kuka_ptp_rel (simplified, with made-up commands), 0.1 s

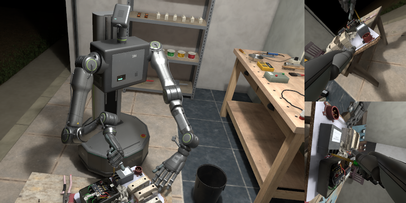R joints 18 27 124 -5 -88 -41, 635 -475 158, 33 -80 -51, 90 43 -10, 0, tips 78 114 95, 27 51 82, 6 52 72, -15 52 64, -35 51 54. L joints 73 -10 11 48 -61 -75, 750 -156 -3, 2 -7 -100, -10 99 -7, 35, tips 66 -123 88, 32 -170 115, 5 -183 122, -21 -172 116, -48 -146 102. Torso joints 412. Camera 1314 -894 1015, -61 60 -51, 65 75 10

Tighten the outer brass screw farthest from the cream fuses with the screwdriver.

R: PTP_REL {A1 0.87, A2 -2.01, A3 -0.71, A4 -4.76, A5 -1.89, A6 0.55}
L: GRIP(20.6)
